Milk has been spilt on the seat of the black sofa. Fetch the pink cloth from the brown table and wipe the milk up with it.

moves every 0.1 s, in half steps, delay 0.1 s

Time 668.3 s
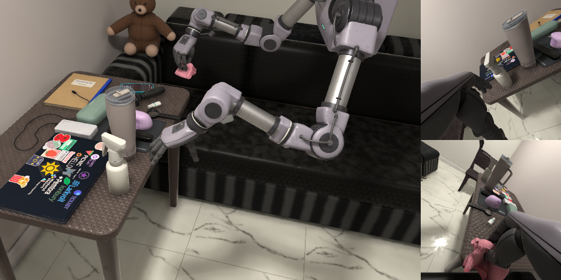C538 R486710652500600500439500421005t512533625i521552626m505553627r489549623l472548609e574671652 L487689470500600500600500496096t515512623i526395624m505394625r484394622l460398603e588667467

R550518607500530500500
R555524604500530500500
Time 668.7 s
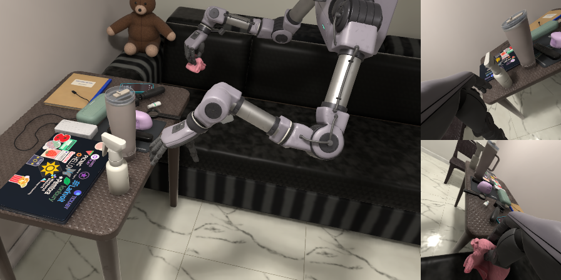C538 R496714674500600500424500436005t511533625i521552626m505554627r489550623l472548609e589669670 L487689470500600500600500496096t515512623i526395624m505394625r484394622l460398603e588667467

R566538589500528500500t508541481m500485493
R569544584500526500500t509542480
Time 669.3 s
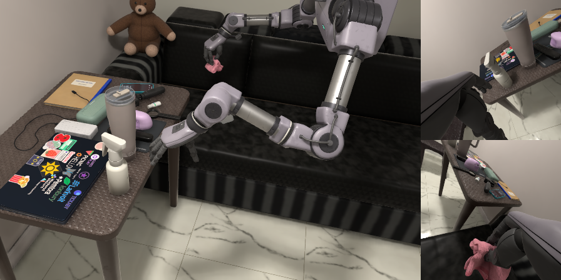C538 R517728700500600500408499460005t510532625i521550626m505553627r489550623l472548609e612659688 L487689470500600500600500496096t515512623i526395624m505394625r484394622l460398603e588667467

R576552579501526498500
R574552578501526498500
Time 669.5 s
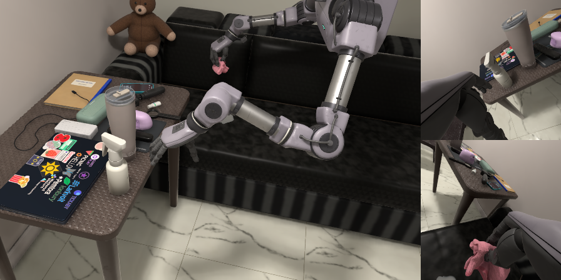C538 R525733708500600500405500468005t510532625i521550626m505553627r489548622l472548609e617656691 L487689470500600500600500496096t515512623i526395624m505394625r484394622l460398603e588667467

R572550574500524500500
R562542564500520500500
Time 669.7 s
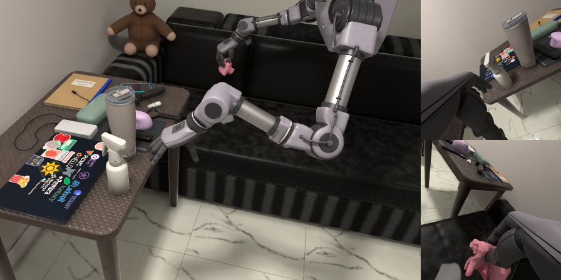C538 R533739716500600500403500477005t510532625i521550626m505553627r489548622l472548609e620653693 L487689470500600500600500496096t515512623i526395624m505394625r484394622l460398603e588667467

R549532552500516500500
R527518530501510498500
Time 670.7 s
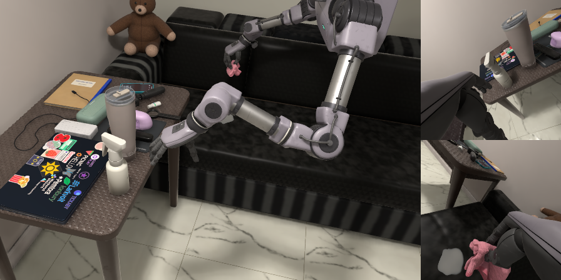C538 R541744725500600500401500487005t510532625i521550625m505553627r489548622l472548609e622652694 L487689470500600500600500496096t515512623i526395624m505394625r484394622l460398603e588667467

R500522500e502522501 L500524500e500524500
R500532500e503534502 L500534500e500536500
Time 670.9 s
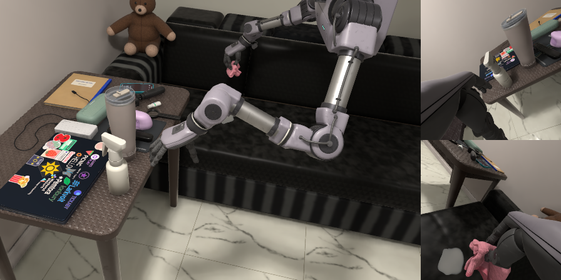C538 R541746725501600500401501487005t510532625i521550625m505553627r489548622l472548609e622653693 L487691470500600500600500496096t515512623i526395624m505394625r484394622l460398603e588668467

R500542500e500542500 L500542500e500542500
R500552500e498550496 L500552500e502548501
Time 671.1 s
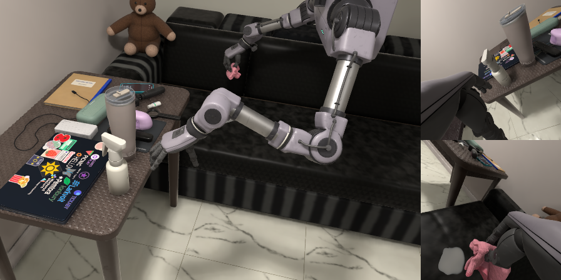C538 R541748725501600500401501487005t510532625i521550625m505553627r489548622l472548609e622656694 L487694470500600500600500496096t515512623i526395624m505394625r484394622l460398603e588671467

R500556500e495554494 L500556500e502550504
R500552500e496550495 L500552500e502546504
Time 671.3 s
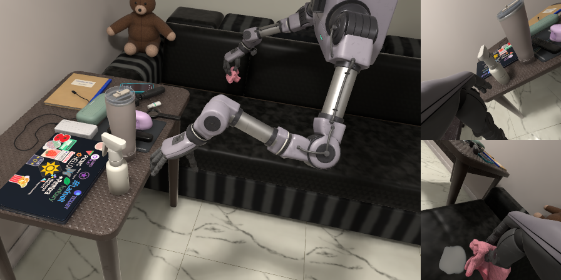C538 R541755725501600500401501487005t510532625i521550625m505553627r489548622l472548609e622661693 L487701470500600500600500496096t515512623i526395624m505394625r484394622l460398603e588676468

R500546500e500544500 L500544500e500544500
R500546500e500544500 L500544500e500544500
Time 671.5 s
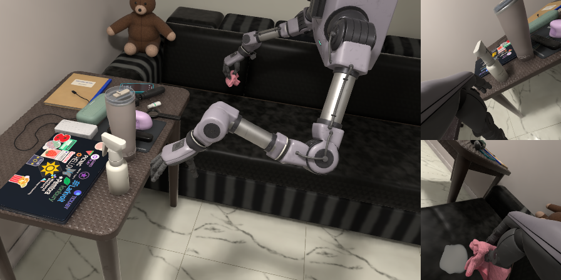C538 R541761725500600500401500487005t510532625i521550625m505553627r489548622l472548609e621667693 L487706470500600500600500496096t515512623i526395624m505394625r484394622l460398603e589681468

R500542500e502542501 L500542500e500544500
R500544500e500544500 L500544500e500544500
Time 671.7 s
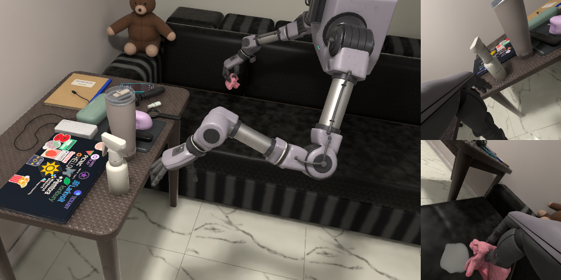C538 R541765725501600500401501487005t510532625i521550625m505553627r489548622l472548609e621671693 L487710470500600500600500496096t515512623i526395624m505394625r484394622l460398603e589686468

R500540500e503540502 L500540500e498542499
R500544500e502544501 L500542500e500544500
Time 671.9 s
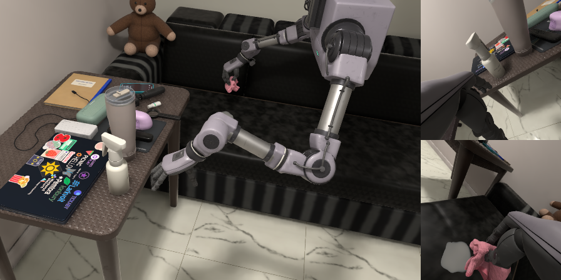C538 R541770725501600500401501487005t510532625i521550625m505553627r489548622l472548609e621676693 L487715470500600500600500496096t515512623i526395624m505394625r484394622l460398603e589690468

R500546500e500544500 L500544500e500546500
R500546500e500546500 L500546500e500546500
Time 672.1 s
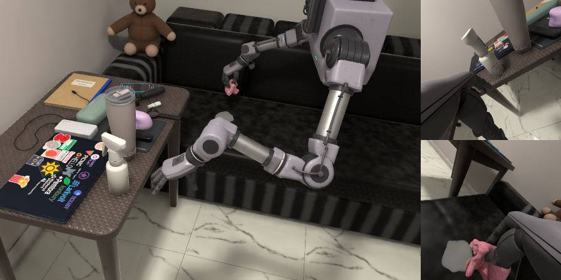C538 R541774725501600500401501487005t510532625i521550625m505553627r489548622l472548609e621680693 L487719470500600500600500496096t515512623i526395624m505394625r484394622l460398603e589695468

R500546500e500546500 L500546500e500546500
R500546500e502544501 L500546500e500546500
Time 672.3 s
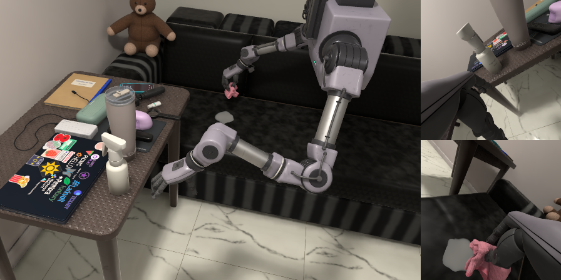C538 R541779725500600500401500487005t510532625i521550625m505553627r489548622l472548609e621685693 L487724470500600500600500496096t515512623i526395624m505394625r484394622l460398603e589699468

R500546500e500546500 L500546500e500546500
R500544500e502544501 L500544500e500546500
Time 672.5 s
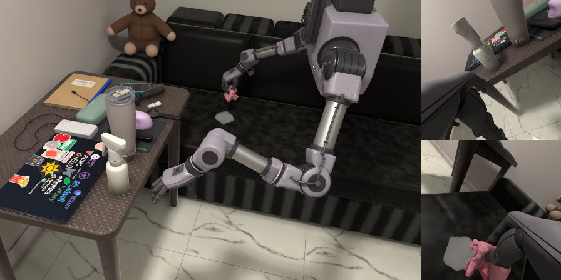C538 R541784725500600500401500487005t510532625i521550625m505553627r489548622l472548609e621690693 L487729470500600500600500496096t515512623i526395624m505394625r484394622l460398603e589704468

R500546500e500544500 L500546500e500546500
R499544502e502544501 L500544500e500546500
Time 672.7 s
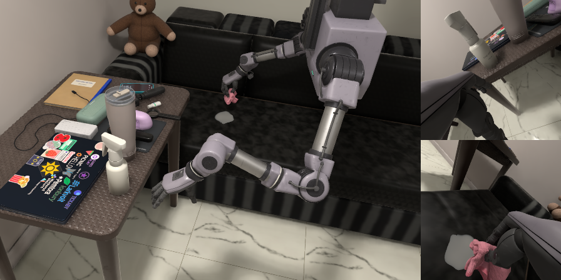C538 R541788725501600500401500487005t510532625i521550625m505553627r489548622l472548609e621694693 L487733470500600500600500496096t515512623i526395624m505394625r484394622l460398603e589709468

R500546500e500546500 L500546500e500546500
R500544500e502544501 L500544500e500544500
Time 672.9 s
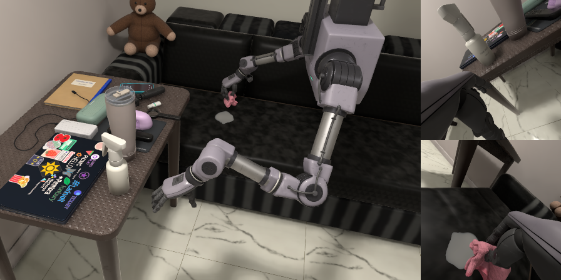C538 R541793725500600500401500487005t510532625i521550625m505553627r489548622l472548609e621699693 L487738470500600500600500496096t515512623i526395624m505394625r484394622l460398603e589714468

R500542500e503540502 L500542500e498544499
R500528500e508530509 L500528500e496538495
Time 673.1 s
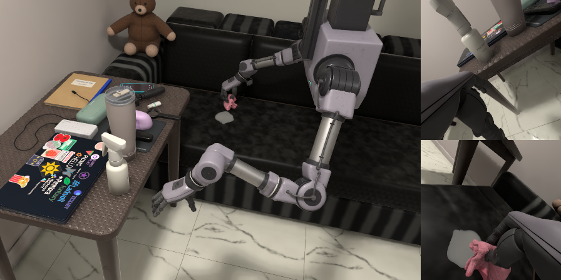C538 R541798725500600500401500487005t510532625i521550625m505553627r489548622l472548609e621704693 L487743470500600500600500496096t515512623i526395624m505394625r484394622l460398603e589718468

R502518501e507520508 L499518502e498526496
hold
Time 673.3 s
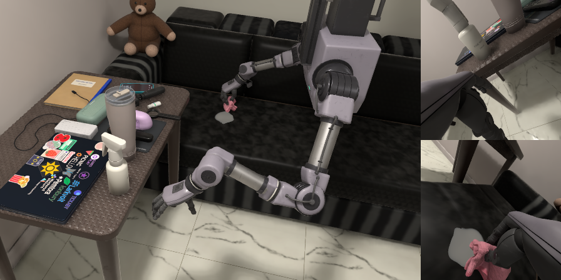C538 R541800725501600500401501487005t510532625i521550625m505553627r489548622l472548609e622707693 L487745470500600500600500496096t515512623i526395624m505394625r484394622l460398603e588722467

R499502502
hold
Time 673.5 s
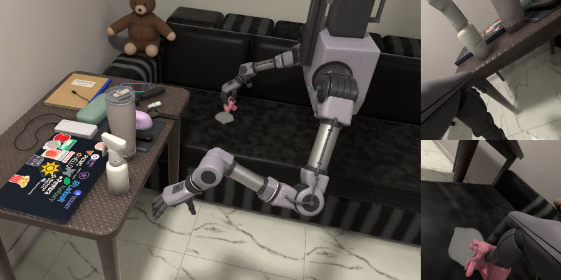C538 R541801725501600500401501487005t510532625i521550625m505553627r489548622l472548609e622708694 L487746470500600500600500496096t515512623i526395624m505394625r484394622l460398603e588724467

hold
L501502498
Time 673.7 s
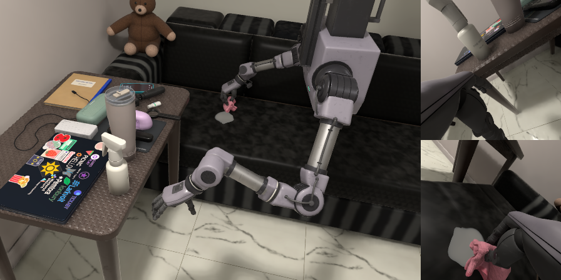C538 R541801725500600500401500487005t510532625i521550625m505553627r489548622l472548609e622708694 L487746470500600500600500496096t515512623i526395624m505394625r484394622l460398603e588724467

R500502497
R492508481
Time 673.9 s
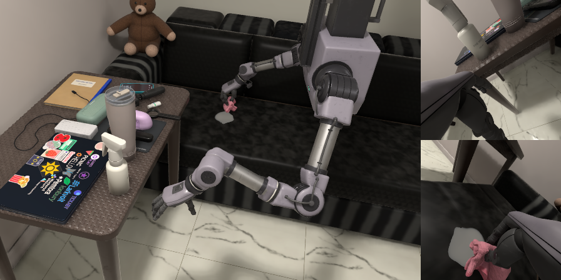C538 R541801725501600500401501487005t510532625i521550625m505553627r489548622l472548609e622708694 L487746470500600500600500496096t515512623i526395624m505394625r484394622l460398603e588724467

R484516465500502503500
R476524452
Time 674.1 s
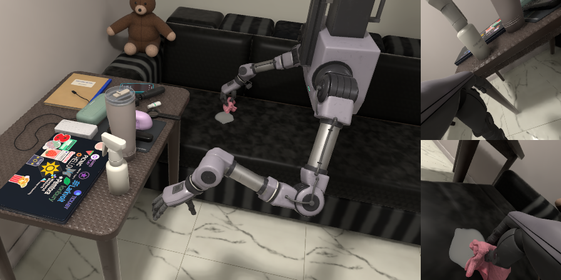C538 R540802723501600500401501487005t510532625i521550625m505553627r489548622l472548609e622709693 L487746471500600500600500496096t515512623i526395624m505394625r484394622l460398603e588724467

R477530450
R483536462
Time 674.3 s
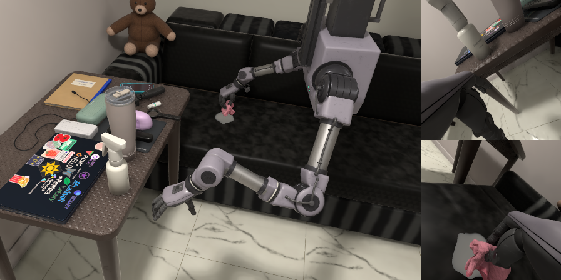C538 R538804718499600500401499488005t510532625i521550625m505553627r489548622l472548609e622712690 L487746470500600500600500496096t515512623i526395624m505394625r484394622l460398603e588724467

R492538481
R495538494
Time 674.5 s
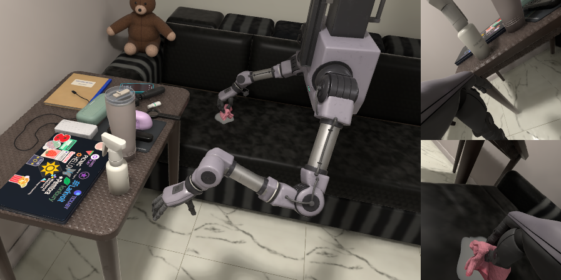C538 R536808714499600500401499488005t510532625i521550625m505553627r489548622l472548609e621717686 L487746470500600500600500496096t515512623i526395624m505394625r484394622l460398603e588724467

R498534499
R500528500
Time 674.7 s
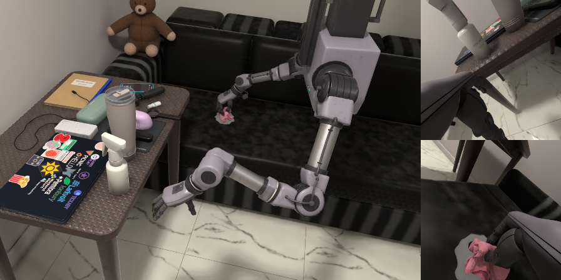C538 R536812714499600500401499488005t510532625i521550625m505553627r489548622l472548609e619719684 L487746470500600500600500496096t515512623i526395624m505394625r484394622l460398603e588724467

R501518498
R501514498
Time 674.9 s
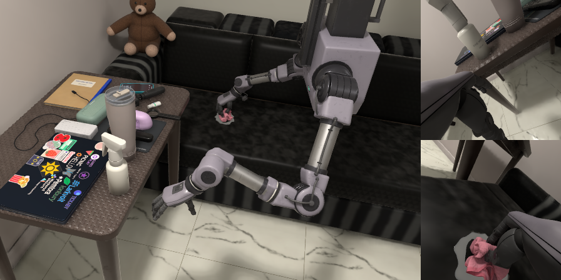C538 R535814714499600500401499488005t510532625i521550625m505553627r489548622l472548609e616721682 L487746470500600500600500496096t515512623i526395624m505394625r484394622l460398603e588724467

R501512496
R499510492
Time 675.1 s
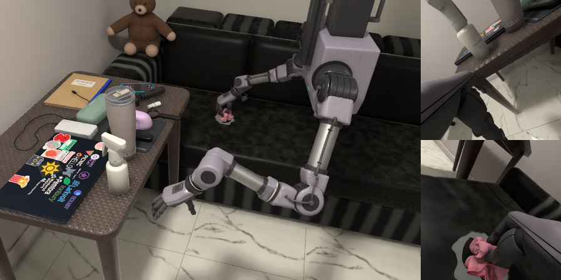C538 R535814715499600501401499488005t510532625i521550625m505553627r489548622l472548609e616721682 L487746471500600500600500496096t515512623i526395624m505394625r484394622l460398603e588724467

R498510489
R499510484
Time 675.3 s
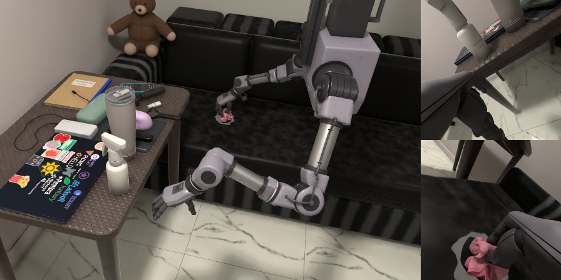C538 R535814715499600501401499487005t510532625i521550625m505553627r489548622l472548609e615721682 L487746471500600500600500496096t515512623i526395624m505394625r484394622l460398603e588724467

R502508481
R507510478t510543480
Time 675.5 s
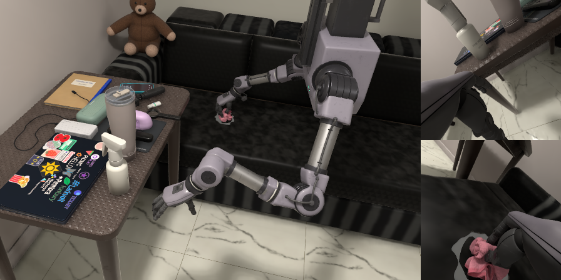C538 R535814714499600501401500488005t509532625i521550625m505553627r489548622l472548609e616721681 L487746471500600500600500496096t515512623i526395624m505394625r484394622l460398603e588724467

R514510478
R520510483
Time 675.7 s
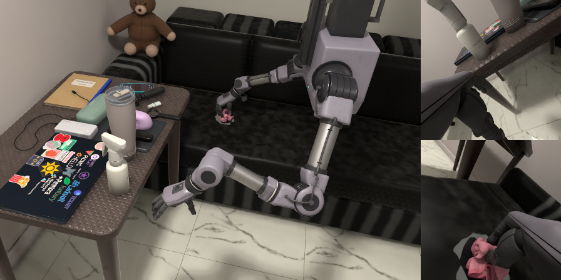C538 R535814713499600501401499487005t509532625i521550625m505553627r489548622l472548609e617722681 L487746471500600500600500496096t515512623i526395624m505394625r484394622l460398603e588724467

R524510491
R524510501
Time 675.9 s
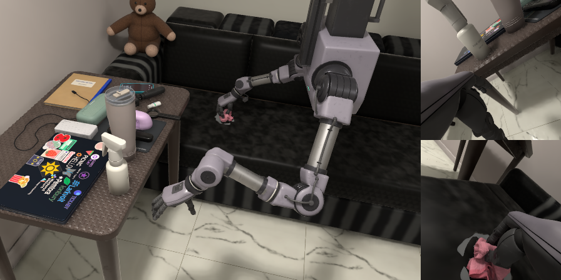C538 R536814712499600501401499487005t509532625i521550625m505553627r489548622l472548609e619721681 L487746471500600500600500496096t515512623i526395624m505394625r484394622l460398603e588724467

R524510511
R522508521
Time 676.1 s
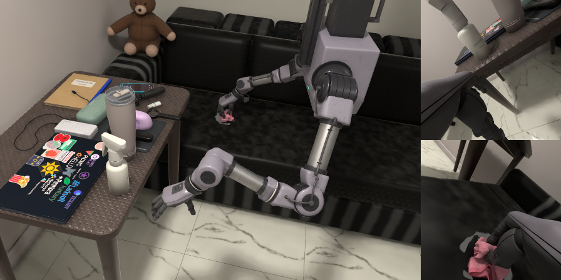C538 R538814712499600501401499487005t509532625i521550625m505553627r489548622l472548609e620721682 L487746470500600500600500496096t515512623i526395624m505394625r484394622l460398603e588724467

R514508528
R504506531
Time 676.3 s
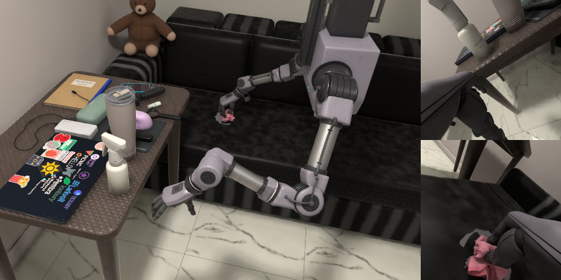C538 R539814714499600500401499488005t509532625i521550625m505553627r489548622l472548609e620720683 L487746470500600500600500496096t515512623i526395624m505394625r484394622l460398603e588724467

R493506530
R482506524
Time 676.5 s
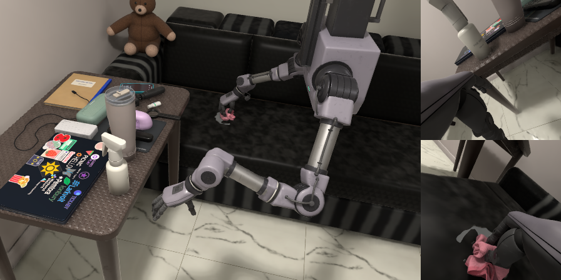C538 R539814717499600500401499488005t510532625i521550625m505553627r489548622l472548609e618719684 L487746470500600500600500496096t515512623i526395624m505394625r484394622l460398603e588724467

R474504515
R469504502
